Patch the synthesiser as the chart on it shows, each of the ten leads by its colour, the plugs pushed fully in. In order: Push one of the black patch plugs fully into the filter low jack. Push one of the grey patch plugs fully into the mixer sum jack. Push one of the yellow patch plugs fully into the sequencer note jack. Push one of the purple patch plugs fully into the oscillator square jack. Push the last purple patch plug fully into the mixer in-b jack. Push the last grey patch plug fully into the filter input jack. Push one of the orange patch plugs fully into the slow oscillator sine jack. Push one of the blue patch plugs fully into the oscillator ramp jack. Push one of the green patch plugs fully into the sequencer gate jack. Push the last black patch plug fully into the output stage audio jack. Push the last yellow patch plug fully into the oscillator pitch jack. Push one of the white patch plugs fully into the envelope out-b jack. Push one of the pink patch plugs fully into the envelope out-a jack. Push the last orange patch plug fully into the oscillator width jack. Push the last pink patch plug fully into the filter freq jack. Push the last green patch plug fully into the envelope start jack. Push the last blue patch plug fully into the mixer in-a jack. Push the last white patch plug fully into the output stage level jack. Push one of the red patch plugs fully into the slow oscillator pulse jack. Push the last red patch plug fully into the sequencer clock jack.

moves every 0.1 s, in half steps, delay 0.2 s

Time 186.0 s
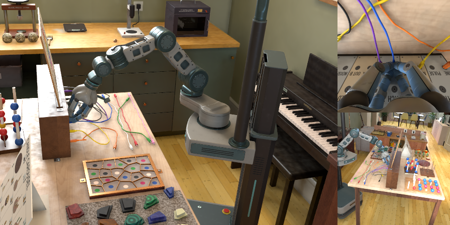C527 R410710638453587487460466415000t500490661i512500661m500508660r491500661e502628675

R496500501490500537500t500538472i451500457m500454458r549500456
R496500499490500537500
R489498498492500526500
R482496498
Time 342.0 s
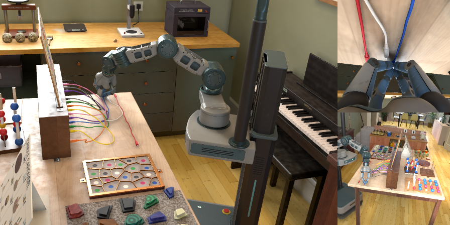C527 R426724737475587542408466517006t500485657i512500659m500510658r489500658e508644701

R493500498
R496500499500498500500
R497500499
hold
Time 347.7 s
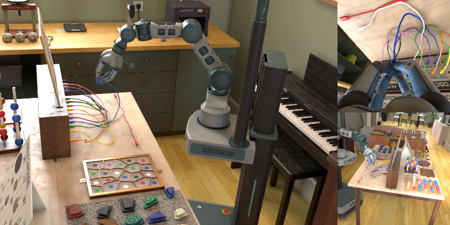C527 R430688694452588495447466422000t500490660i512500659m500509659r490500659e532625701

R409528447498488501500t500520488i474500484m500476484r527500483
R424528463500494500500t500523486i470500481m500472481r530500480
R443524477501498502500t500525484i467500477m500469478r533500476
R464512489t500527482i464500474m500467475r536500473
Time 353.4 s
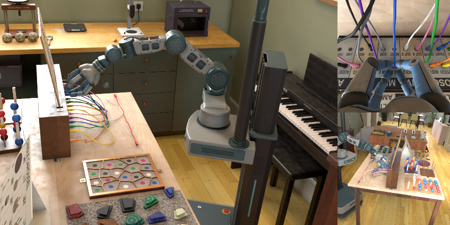C527 R400696676428566478476447419020t500481658i520500658m500520657r480500658e517638699

hold
Rt500506500i494500500m500495500r505500500
Rt500506500i499500500m500494500r506500500
Rt500506499i500500499m500494499
Rt500507499m500494500r506500500
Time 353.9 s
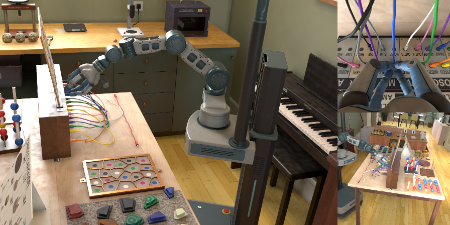C527 R400696676428566478476447419011t500486658i516500658m500516658r484500658e517638699

Rt500507499m500494500r506500500
Rt500507499m500494500r507500499
Rt500508498m500493499r509500498
Rm500491499r510500498
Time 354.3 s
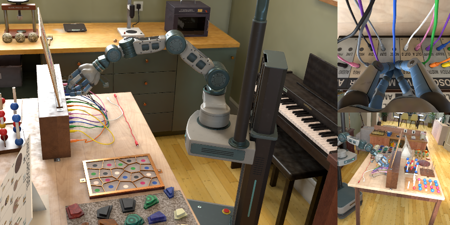C527 R400696676428566478476447419001t500490659i517500658m500511659r488500659e517638699

Rt500511494i490500495m500487493r514500492
Rt500512494i489500496r515500492
Rm500487492r515500492
hold
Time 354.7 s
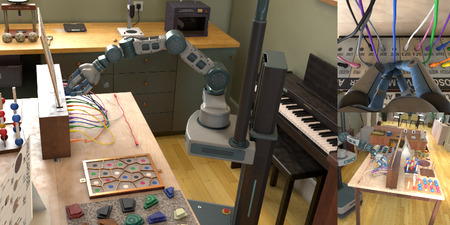C527 R400696676428566478476447419000t500492660i516500658m500509660r489500661e517638699

Ri491500496
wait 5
R497500497
hold
R495502498
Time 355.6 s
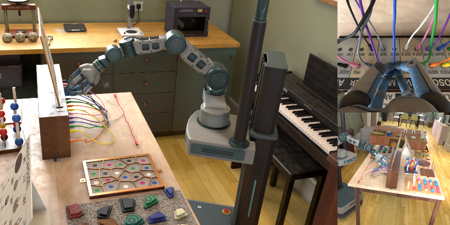C527 R400696676428566478476447419000t500492660i515500658m500508659r489500661e517638699

hold
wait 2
R492500496
R488500496
R485502495
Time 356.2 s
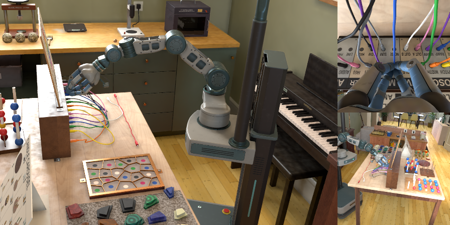C527 R400696676428566478475447419000t500492660i515500658m500508659r489500661e516638699

R485502493
R482502491
R482502491
R482502491
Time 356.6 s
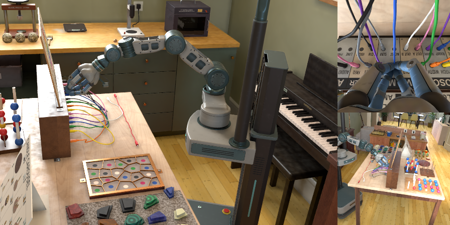C527 R399696676428567479475447419000t500492660i515500658m500508659r489500661e516638699

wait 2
R492502496t500509495i493500496m500490494r513500493
R500502500t500500497i498500498m500499497r504500496
R501504502t500490499i504500500m500509498r494500497
R501502502t500488498i506500500m500512498r491500497
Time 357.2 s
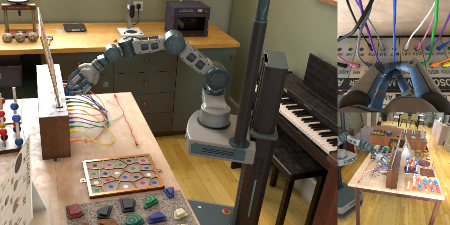C527 R399696676429567479475447419000t500492660i515500658m500509659r488500661e516638699

R505502502i506500500
R512498504i506500500m500506500
R524492509i502500501r498500500
R537484515500502500500e537484504
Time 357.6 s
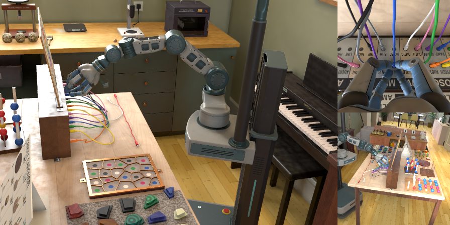C527 R400696676428566478476447419019t500481658i519500657m500519657r481500657e517638699

R557472523501506497500i499500500e562474502
R570466531501514496500
R559474537501524496500
R541492539502532493500
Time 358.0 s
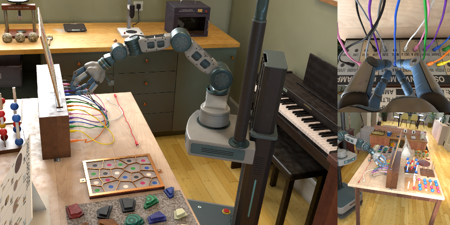C527 R408693679428566480474447419022t500479658i522500658m500521657r480500657e525634700

R526504538501536491500
R519506538500538489500
R517506536500538489500
R516508535501538491500
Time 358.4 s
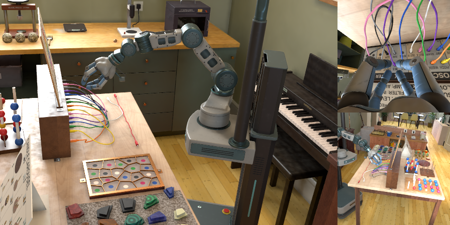C527 R418690688428569495456449427022t500479658i521500657m500521657r480500657e535628697

R519506536499538492500
R519506538499538492500
R517508536499536492500e487508488
R517510536499536492500e483514487
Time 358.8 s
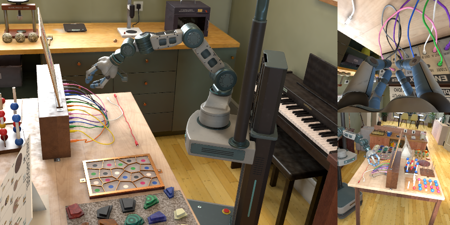C527 R422691696434574514434452442022t500479658i521500657m500521657r480500657e534627694

R518510538497538492500
R518514538495538491500
R517520536495536491500
R519524538497536492500
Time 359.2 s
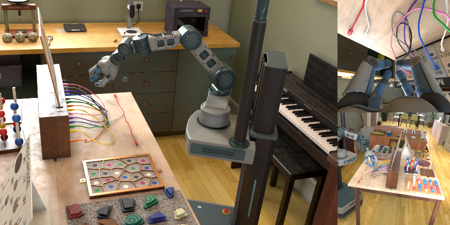C527 R426693704444578529418455463022t500479658i521500657m500521657r480500657e531629692

R519526538498538494500
R519528538495538493500
R518532538494536494500
R518532540494536496500
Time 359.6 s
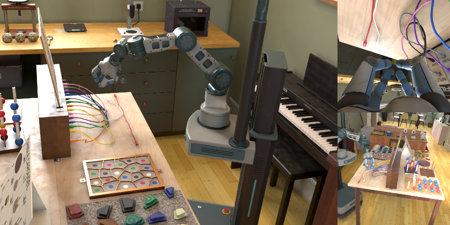C527 R431698713458581540410459488022t500479658i521500657m500521657r480500657e525632691

R519536542494536496500
R517536543494536496500e469528509
R509534539494528496500
R503532533497518497500
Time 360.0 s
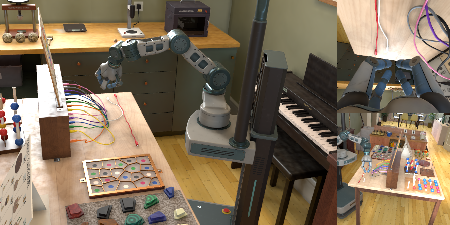C527 R435705722473585545409463515022t500479658i521500657m500521657r480500657e519635693

R500522523
R498512513
R499506504
hold
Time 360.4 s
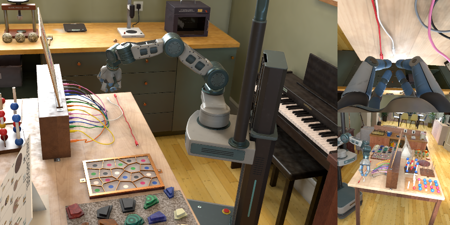C527 R436712729481587546411465529022t500479658i521500657m500521657r480500657e514640695

R498500501
hold
hold
R500500500
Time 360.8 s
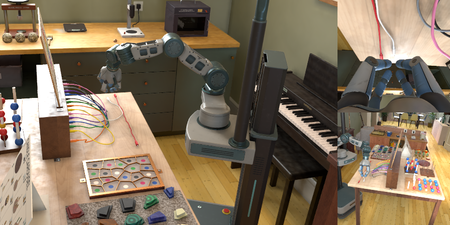C527 R436713729481587546411465529022t500479658i521500657m500521657r480500657e514640695

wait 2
R502518499498496501500
R504534499498494501500
R504548499497492499500
R501552497497492499500
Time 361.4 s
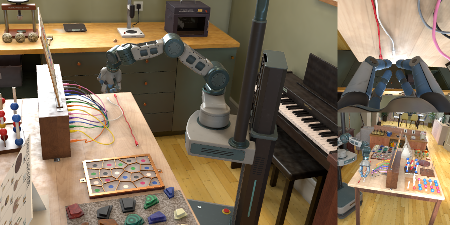C527 R436715729480587546410465528022t500479658i521500657m500521657r480500657e514641695

R501538497
R502520499498498501500
R500508500
R500504500
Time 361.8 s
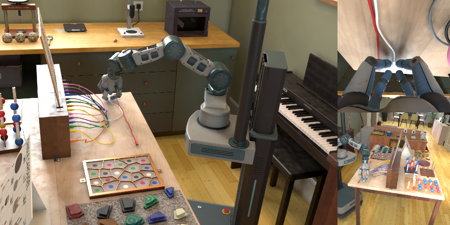C527 R437724729479587544409466525022t500479658i521500657m500521657r480500657e515644696

R500502500
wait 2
Rt500505500i496500500m500496500r504500500
hold
Rt500505500i496500500m500496500r505500500
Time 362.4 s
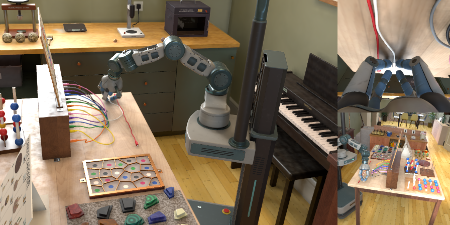C527 R437725729479588543409466524022t500480657i521500657m500521657r480500657e515644697

Rt500505500i495500500m500496500r505500500
R500498500t500505500i495500500m500496500r505500500
Rt500506500i495500500m500495500r505500500
Rt500507499i493500499m500495500r505500500
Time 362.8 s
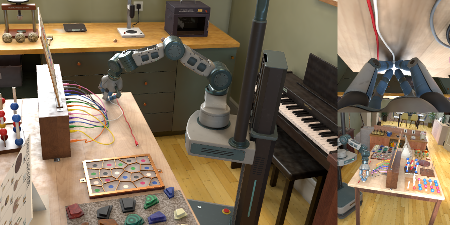C527 R437725729479588543409466524011t500485658i517500658m500516657r485500657e515644697

Rt500508499i498500499m500495500r505500500
Rm500495500r506500500
Ri498500498m500494499
Rt500508496i490500496m500494497r507500496
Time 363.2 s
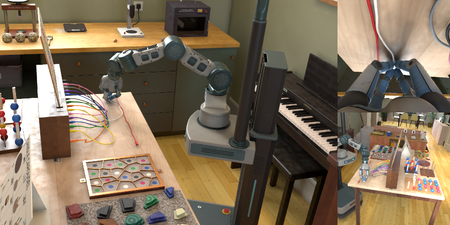C527 R437724729479588543409466524004t500488660i517500659m500512658r489500659e515644697

Rt500510494i487500494m500491494r510500493
hold
hold
hold
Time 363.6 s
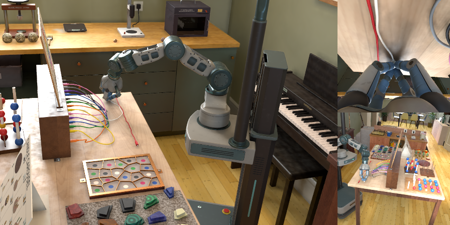C527 R437725729479588543409466524001t500489659i516500659m500510658r490500658e515644697

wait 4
R500500500500498500500t500507496i490500495m500494497r508500496
R500498500t500500498i496500497m500501499r500500498
R498498501500496500500t500493498i503500498m500508500r492500499
R498500501500496500500t500491499i505500499m500510500r490500500
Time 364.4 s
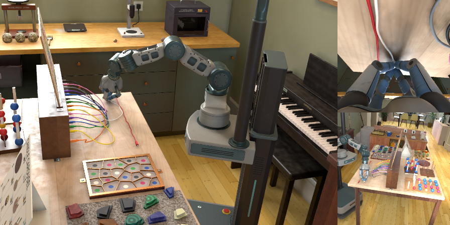C527 R437725729478588543409466524002t500489659i516500659m500510657r490500658e515644697

R501500502500496500500t500491499i505500499
Rt500495500i503500500
R500500500500498500500t500499500
hold
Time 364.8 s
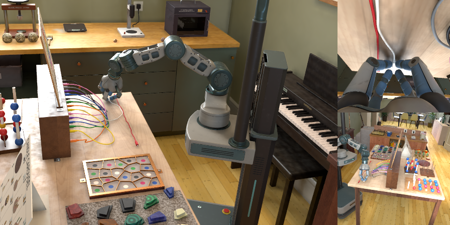C527 R436724729477588543409466522020t500480657i520500657m500519657r481500657e516644697

hold
hold
Rt500505500i496500500m500495500r506500499
R500498500
Rt500505500i496500500m500495500r505500500
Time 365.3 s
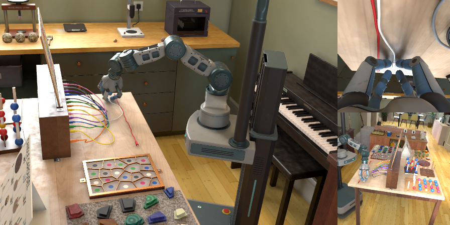C527 R436724729477588542408466521022t500479657i521500657m500521657r479500658e516643697

Rt500505500i496500500m500495500r504500500
Rt500505500i496500500m500495500r504500500
Rt500505500i496500500m500495500r505500500
Rt500505500i495500500m500495500r505500500
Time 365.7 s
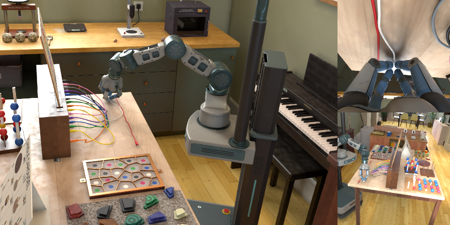C527 R436724729477588542408466521009t500486658i516500657m500514657r486500657e516643697

Rt500506500i495500500m500495500r505500500
Rt500502499i494500499m500494499r506500499
Ri495500499r506500499
Rt500510495i489500494m500489494r511500494
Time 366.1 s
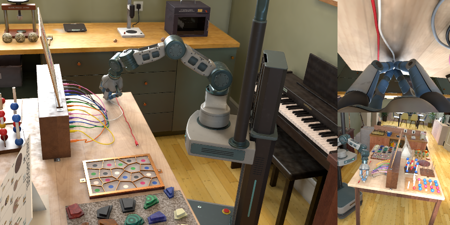C527 R436724729477588542408466521003t500489659i514500659m500511659r488500659e516643697

Rt500516492i480500489m500480488r520500488
Rt500520488i474500483m500474482r526500482
Rt500515491i481500488m500482488r518500488
Rt500511495i487500493m500489494r512500493
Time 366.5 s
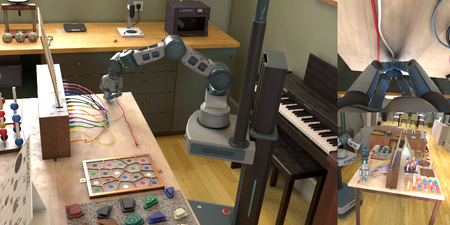C527 R436724729477588542408466521001t500489659i513500659m500509658r490500658e516643697

Rm500489494
hold
Rm500488493
hold
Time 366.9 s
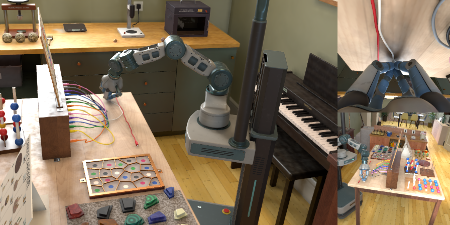C527 R436724729477588542408466521001t500490659i513500658m500509658r489500658e516643697

hold
Rt500513492i483500490m500484490r517500490
Rt500514492i482500490m500483490r518500490
R498498501i481500489r518500489
hold
R500498500
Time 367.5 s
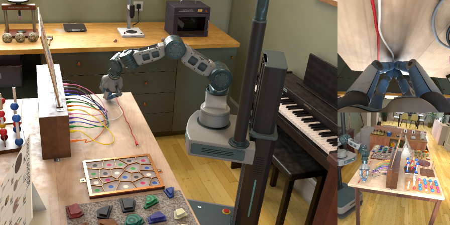C527 R436724729477588542408466521000t500490659i513500658m500509658r490500658e516643697

R502496499e506508498
R500490500e504504499
R500480500
R497462503500494500500
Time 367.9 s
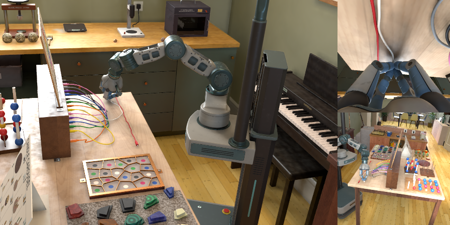C527 R436724729477588542408466521000t500490659i513500658m500509658r490500658e517644697

R496448508500486500500
R492444513500476500500
R488446519500468500500
R486452520500464500500t500515491i480500488m500482488r519500488
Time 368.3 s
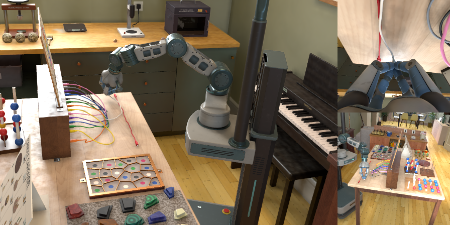C527 R436716730475588541407466516000t500490659i513500658m500509658r490500658e519640698

R485458518500464500500t500518490i476500486m500478486r523500486
R482464515500462500500t500514492i481500489m500483490r518500489
R479468512500462500500
R478472510500464500500e512498523
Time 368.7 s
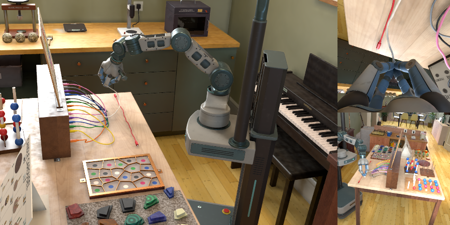C527 R433706733466588534406466493000t500490659i513500658m500508657r490500658e523635703

R475472507498464501500e507502525
R475474507498462501500t500515491i480500488m500482489r519500488e499506528
R473476507498462501500
R472478504501462502500t500518489i476500485m500478486r523500485
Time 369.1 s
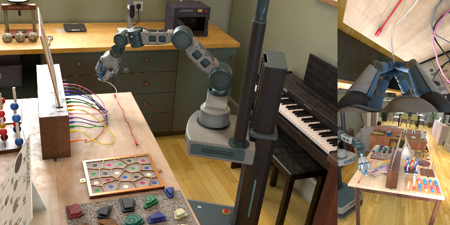C527 R428700735458588523412466468000t500490659i513500658m500509657r490500658e525634708

R470478500501464502500t500520488i473500483m500475483r526500483
R470478500498464501500t500515492i481500489m500483490r518500489
R468478500498462501500t500514492m500484490
R461480497500462500500t500516491i478500487m500480488r521500487
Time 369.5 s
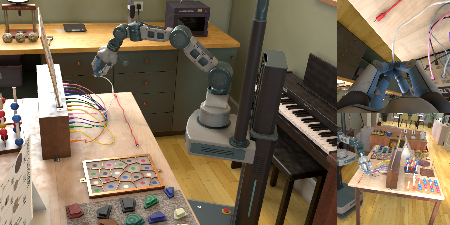C527 R421695736453587511424466445000t500490659i513500658m500508657r490500658e523635713

R454482490500464500500t500515491i480500488m500482489r519500488
R442488478500466500500t500514492i481500489m500484490r518500489
R427496468498468501500
R414512460498476501500
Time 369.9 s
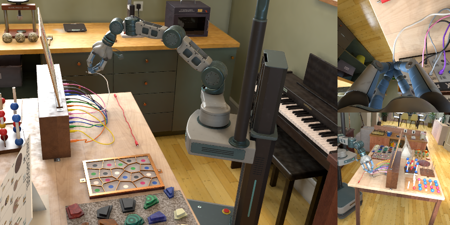C527 R413690734452588498442466426000t500489659i513500658m500508657r490500658e514638720

R412526461500486500500
R426528471501494502500t500515491i480500488m500482489r519500488
R445520481t500518490i476500486m500478486r523500486
R466510493t500520488i473500483m500475483r526500483
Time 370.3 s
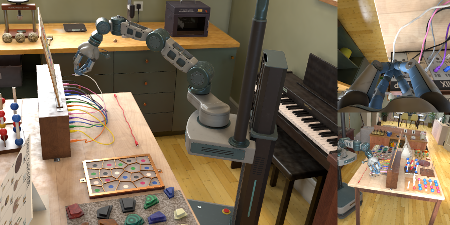C527 R397692726454588489456466417000t500489659i513500658m500508657r490500658e495644720

R479504495t500519489i475500484m500477485r524500484
R490500497t500514492i481500489m500484490r518500489
hold
hold
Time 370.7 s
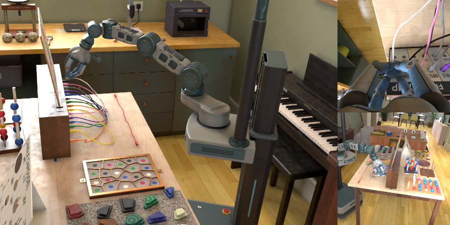C527 R388695723453588488456466417000t500490659i513500658m500508657r490500658e486647717

hold
R496500501499502498500
R494500500501502497500
R490500495501502497500
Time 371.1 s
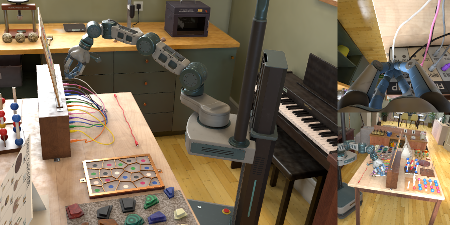C527 R388695723453587489456466417000t500489659i513500658m500508657r490500658e486648716

R490500495
R490500497
R493500498
R496498499
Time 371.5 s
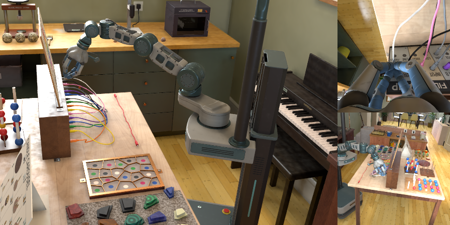C527 R386696723454588489455466417000t500489659i513500658m500508657r490500658e483648715

hold
hold
hold
R493500498t500516491i479500488m500481488r520500488
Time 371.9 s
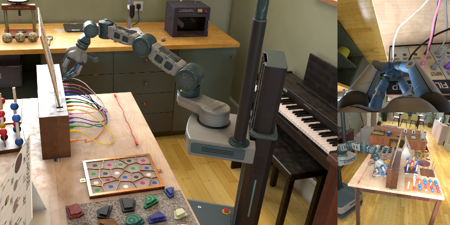C527 R385695723454588490455467417000t500489659i513500658m500508657r490500658e482648714

R490500497t500517490i477500486m500480487r522500486
R490500497t500519489i475500484m500477485r524500484
Rt500517490i477500486m500479487r522500486
hold
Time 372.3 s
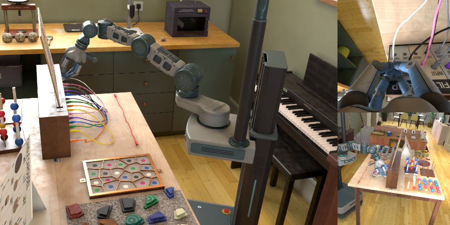C527 R384696722454588490455467417000t500489659i513500658m500508657r490500658e480649713

hold
R497498497499500504500
R494498496498500507500
R495498498497500516500t500519489i475500484m500477485r524500484
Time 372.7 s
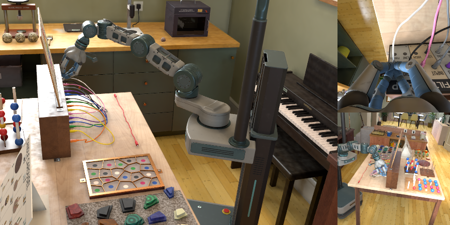C527 R383695722454588490455466417000t500489659i513500658m500508657r490500658e480649713

R497500497495500523500t500522487i471500481m500473482r528500481e553484518
R502500499493500528500t500524484i467500476m500470477r532500476
R501502497492500532500t500522487i471500481m500474482r528500481
R501500496493500534500t500524485i467500477m500470478r532500477
